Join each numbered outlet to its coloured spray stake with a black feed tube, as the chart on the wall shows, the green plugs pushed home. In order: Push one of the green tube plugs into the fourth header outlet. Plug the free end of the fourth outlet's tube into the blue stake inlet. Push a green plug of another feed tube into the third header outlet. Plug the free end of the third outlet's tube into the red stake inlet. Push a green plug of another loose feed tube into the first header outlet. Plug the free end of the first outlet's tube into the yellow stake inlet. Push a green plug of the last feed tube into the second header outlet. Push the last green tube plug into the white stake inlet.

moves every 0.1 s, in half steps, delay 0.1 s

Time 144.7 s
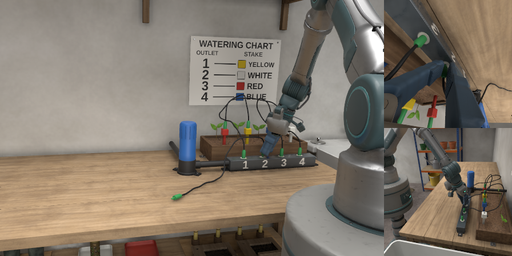C512 R568585540469594515447497415011e585457463

hold
hold
R499506498
R499512498
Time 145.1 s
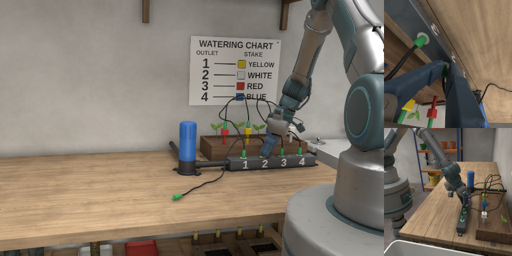C512 R568585540469594516447497415011e585458463

R499514498
R499516498
R498518497
R498518497
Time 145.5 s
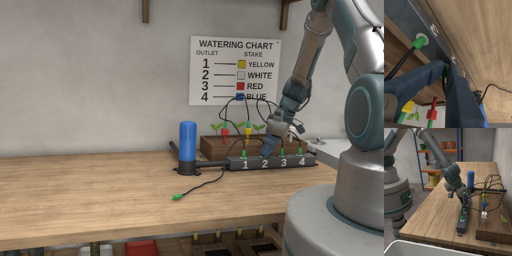C512 R568586540468594516447497415011e585458463

R500512496
hold
R501504497
R501498497
R501496497
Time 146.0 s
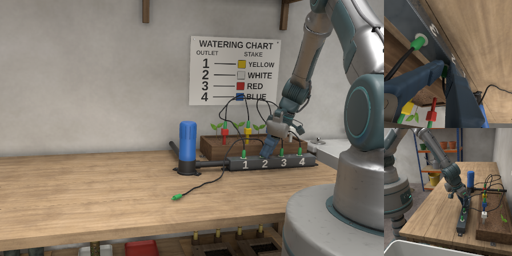C512 R568587540469594516447496415011e585459464

hold
hold
R501496497500500500512
hold
hold
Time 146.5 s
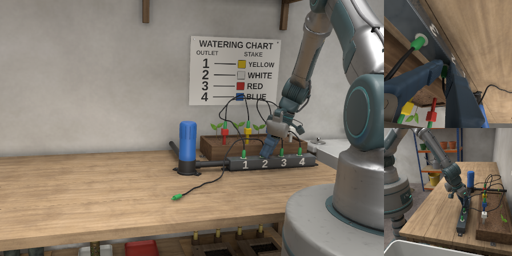C512 R568587540469594515447496415023e585458463

hold
R502488496
R510470489
R513454475498504497500
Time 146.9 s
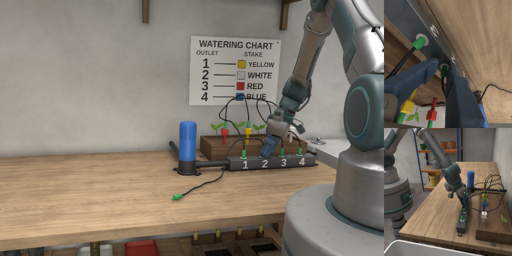C512 R569584539469594515447496415023e586456462

R508446460494512490500
R496448450488520482500
R486456444484526480500
R480466440482528479519
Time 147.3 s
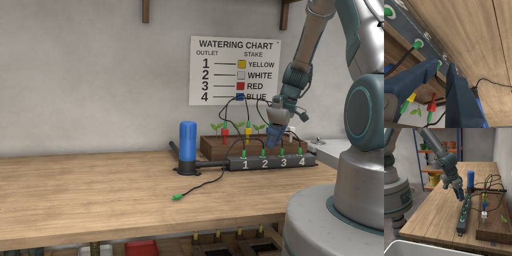C512 R569574530480597512436496423023e582446453

R474472438479526478500
R471474437478526479500
R469476437477528481500
R469478435476528482500
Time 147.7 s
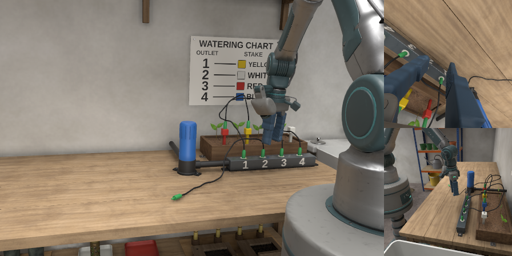C512 R563569517496600499421496438042e574441447

R467480436475528483500
R462482436475528487500
R458484438474528488500
R455488441472526489500
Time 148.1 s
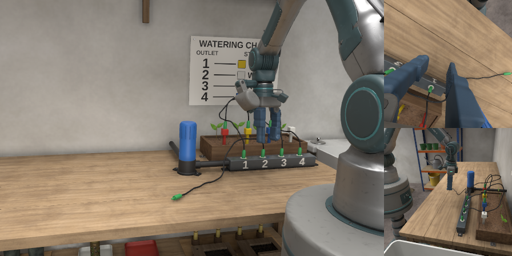C512 R556565504505598482410496457042e568440445

R451492442471526490500
R447498446473528492500
R445502449472528494500
R442506452470528495500
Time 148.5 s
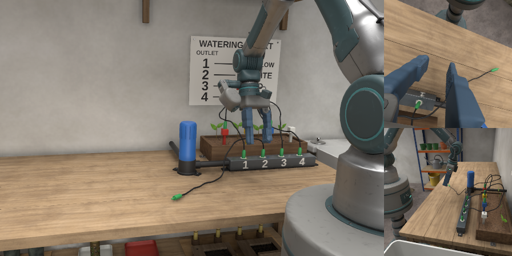C512 R546565494506593465404496474042e563443447

R439510457470526496500
R437512460472526498500
R437512463472528499500
R438512463471528503500
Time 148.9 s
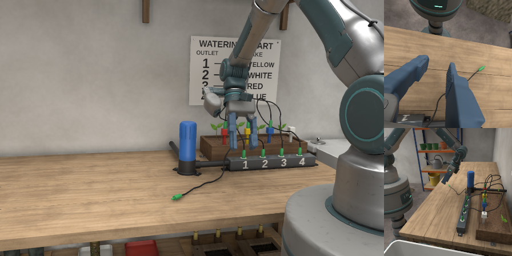C512 R531567485499582443400496497042e556452454

R438514464472528504500
R437514465472528505500
R437512464472528505500
R435512465473528508500
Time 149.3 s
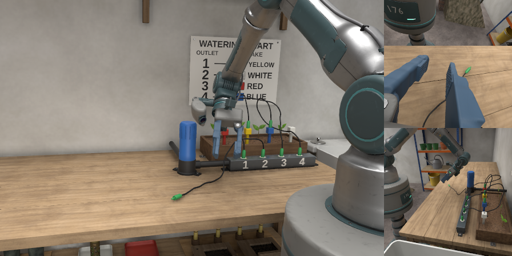C512 R518570477484569429402496518042e552460459

R435512466473528509500
R436514468473528510500
R436516468474530511500
R438522472475530514500
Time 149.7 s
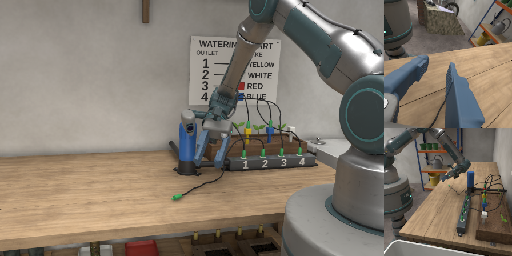C512 R505573471468555423407496536042e550466462

R442530479475528515500
R450536488477526515500
R463538496481524514500
R480536501487520512500
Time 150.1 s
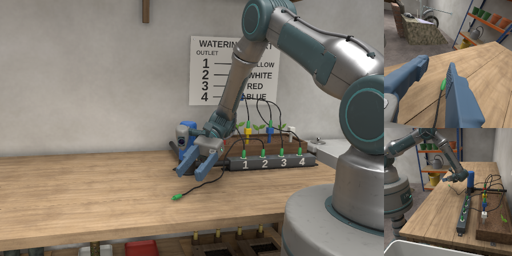C512 R492581468447535423417495556042e547479469

R491532506493512507500
R496524506498506504500
hold
hold
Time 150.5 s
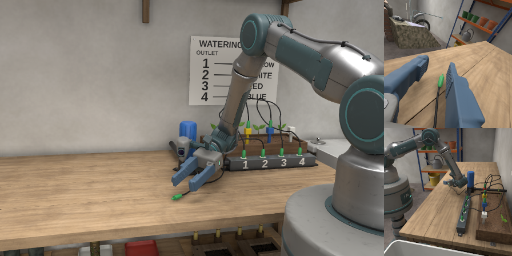C512 R491586469441531425420494560042e547486471

hold
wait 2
R502498498
R504498499
hold
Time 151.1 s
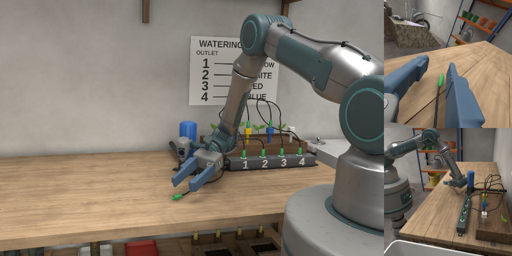C512 R491586469441531425421494560042e547485471

hold
hold
R498512502498500498481
R496524503
R496532502
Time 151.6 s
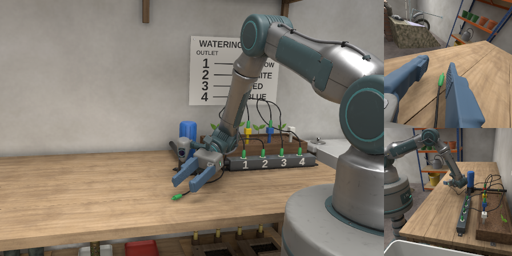C512 R491588470441531425420495560042e547488472

R498528500
R502524498
R502516498
R502508498
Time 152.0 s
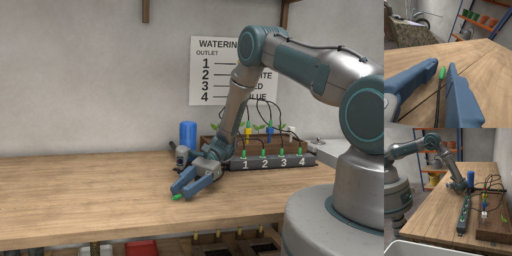C512 R490594470441531425420496560023e546493473

hold
R502498498502500500477
hold
hold
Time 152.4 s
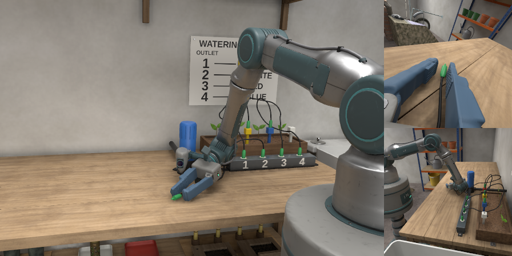C512 R490595470441531425420496560020e546493473

hold
hold
hold
R512482498
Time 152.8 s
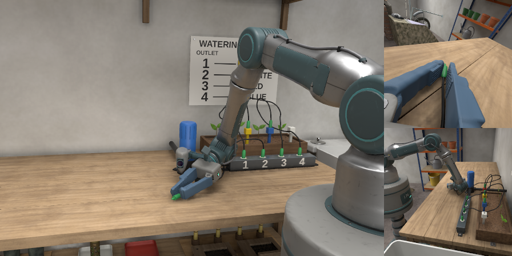C512 R490595470441531425420495560011e546493473

R524462500504502496500
R538440506512506490500
R549428515518508487500
R559424531522508482500
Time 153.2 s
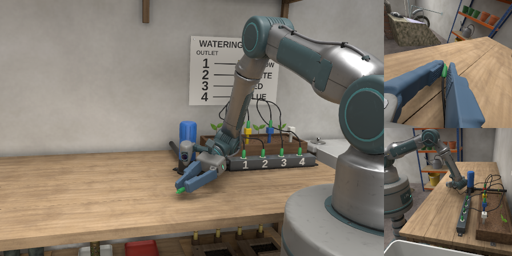C512 R495588470441536428422496562011e550483471

R561428546522508480500
R557436565521510480500
R555446577521510480500
R554452584522510480500
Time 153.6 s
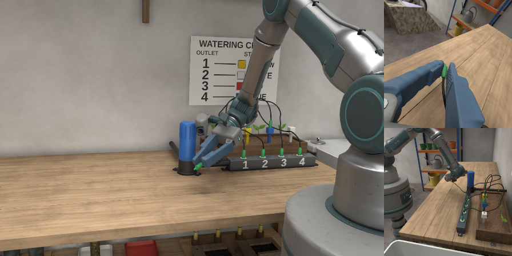C512 R508572482442557441427495568011e562461463

R553454586521510479500
R553456585521510478500
R553456586521512479500
R553456587522512477500
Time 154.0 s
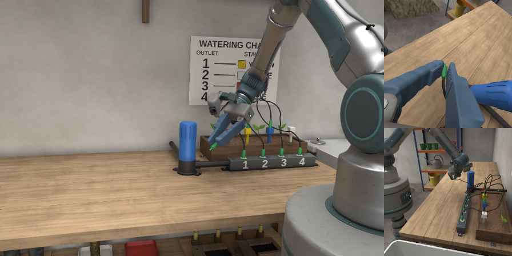C512 R520563501448573455431496572011e568454459

R552454586522510476500
R551456585520510477500
R553454586519512477500
R554454587521512476500
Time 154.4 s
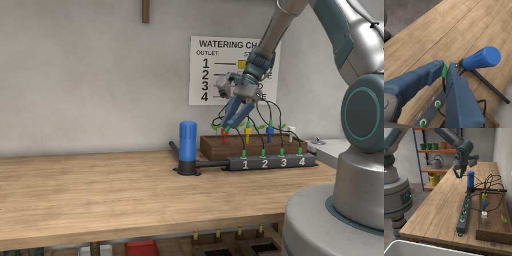C512 R531554520458586471437496577011e571451457

R553454585521510476500
R555454584518510476500
R556456583517512475500
R561460582519512475500
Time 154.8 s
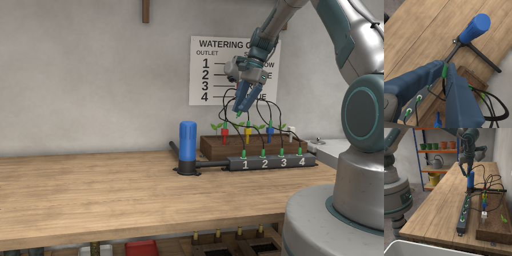C512 R543544538473595485442496581011e572453459

R567466578519512474500
R578472573518510474500
R586480566518510473500
R594488557517512473500
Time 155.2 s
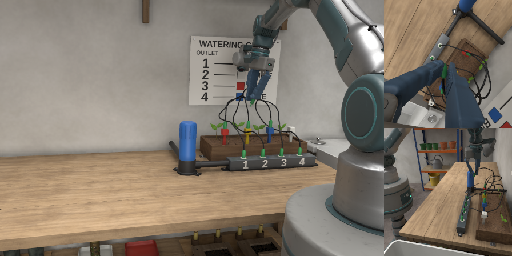C512 R559538555490599499448495585011e574458463

R600494551517512473500
R602506547513510473500
R600518546514510471500
R591538545515512472500
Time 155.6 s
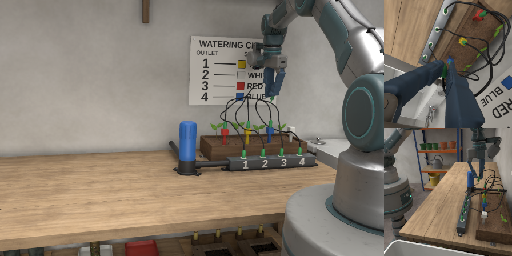C512 R577537565507599509454495589011e578461465

R581552545514512471500
R563560536512510475500
R544558528510506478500
R527548518506504485500
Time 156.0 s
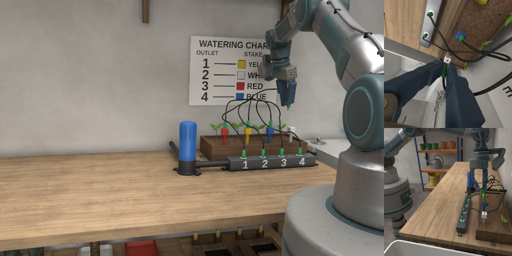C512 R595547575526595516461496592011e580470471

R515538510504502491500
R505520504
R501506498
hold
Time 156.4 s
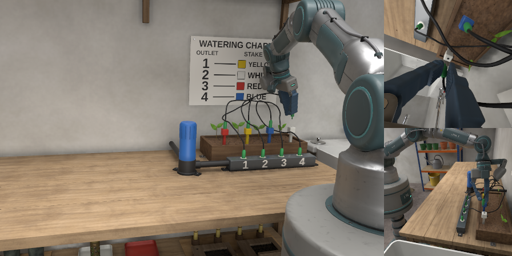C512 R599555579534592518462496592011e580475474

hold
R497498497
hold
R495498496
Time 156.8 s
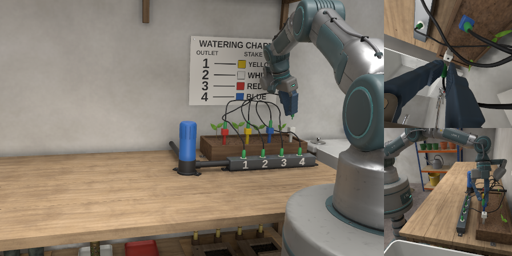C512 R599555579534592518462496592011e580475474

hold
R496496494
hold
hold
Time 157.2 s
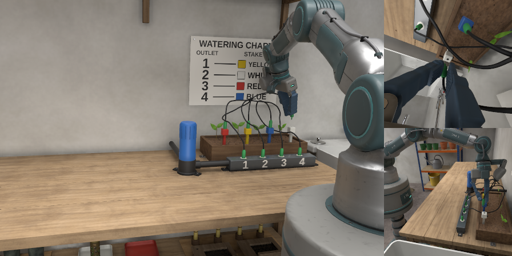C512 R599555578534592518462496592011e579475473

R499498497
R500508500
R500530506
R503544510
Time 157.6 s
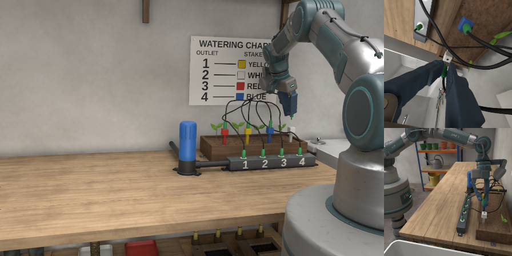C512 R599557579534592518462496592011e579478475

R505534509
R507514505
R506504500
R505504498
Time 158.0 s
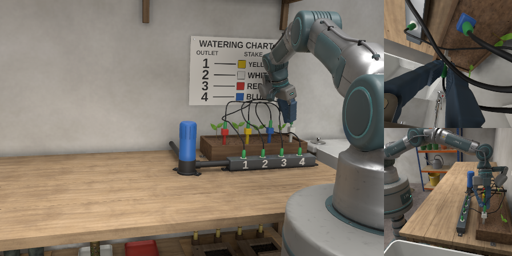C512 R600563581534592518462496592011e580482477

R501506498
R501508498
hold
hold
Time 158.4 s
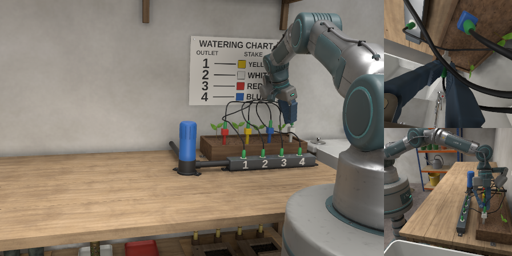C512 R600564581534592518462496592010e580483477

R501510496
R501516496
R500518496
R500520496
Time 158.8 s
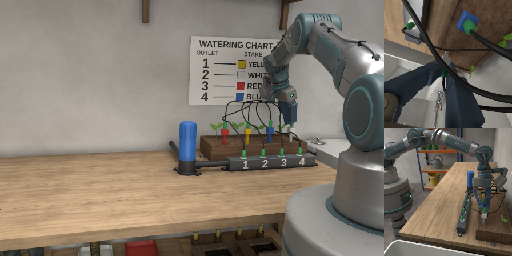C512 R601565581534592519462495592010e580483477

R500524496
R500524496
R500518496
R500516496
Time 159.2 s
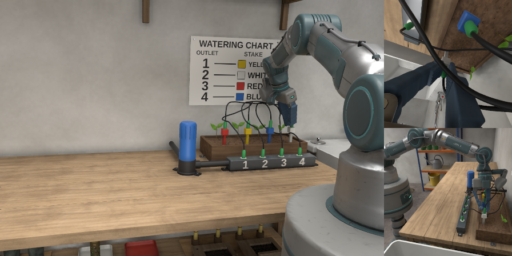C512 R601566581534592519462495592010e580484477

R500508496
R500498496
R499496497
hold
hold
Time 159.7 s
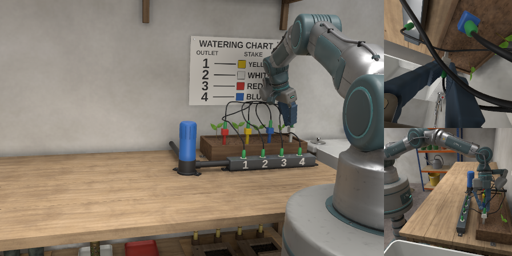C512 R601566581534592518462496592011e580484477

R499496497502500501512
hold
hold
hold
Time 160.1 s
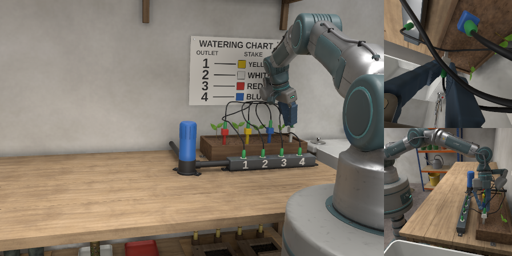C512 R601566582533592519462495592023e580483477

R498494495
R493476491
R487456489500498500500
R483432483500488500500
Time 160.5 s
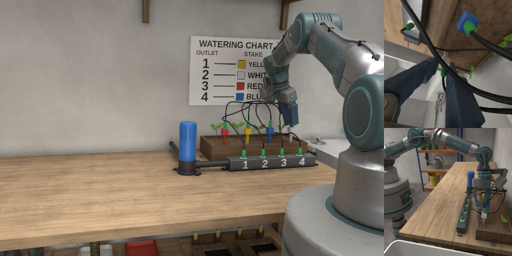C512 R600563581533592519462495592023e580480476

R484418476498476499500
R493412466498468499500
R505418458498464499540
R520426447498462499540
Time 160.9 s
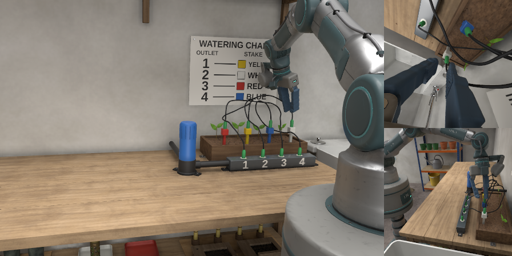C512 R598547576530592524445496584023e581462466

R526434438498460499540
R522442428498460499540
R510448422499462499540
R500454416497462500528
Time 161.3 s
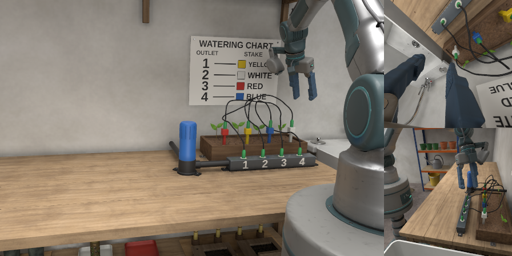C512 R603534562523592532423497564063e585443449

R493458414496462498500
R488464411496462498500
R485466414497462499500
R485470423497466499500
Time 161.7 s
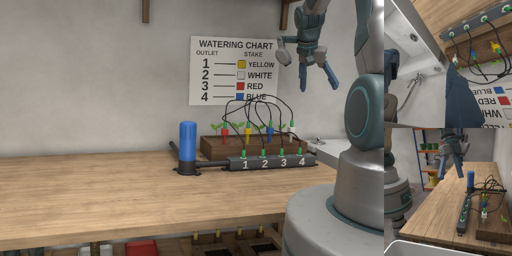C512 R601526544514592536408499539090e586430431

R487474434497472499500
R490482449497478499500
R494486462498484501500
R496492481
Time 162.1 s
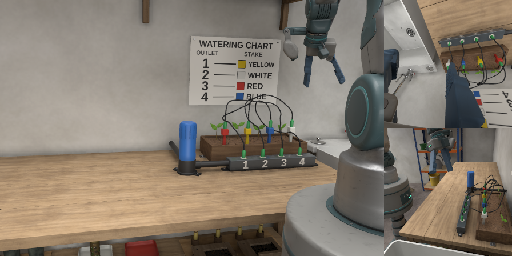C512 R599522531508592538402500520090e586424420

R498496492
hold
hold
hold
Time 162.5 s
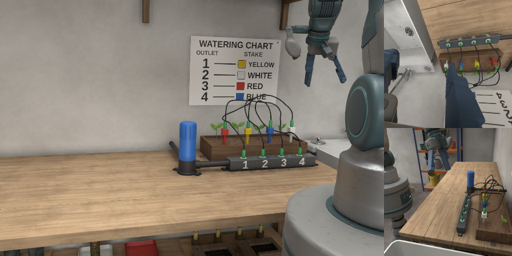C512 R599521530507593537402500519090e586424419

hold
R500496498
hold
R500496498
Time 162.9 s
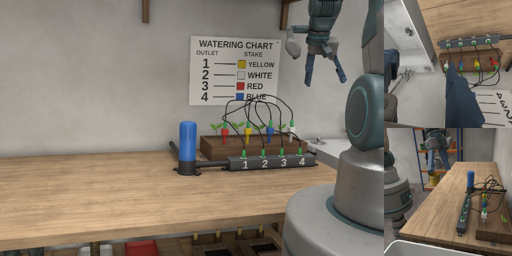C512 R599521530507593537402500519090e586424419

hold
R499496496
hold
hold
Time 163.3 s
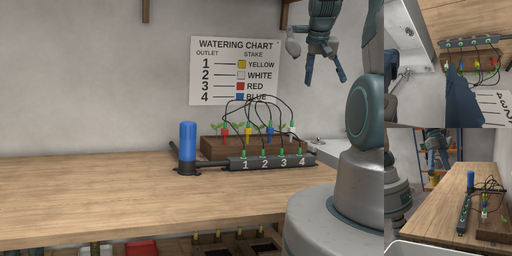C512 R599521530507593537402500519090e586424419

done
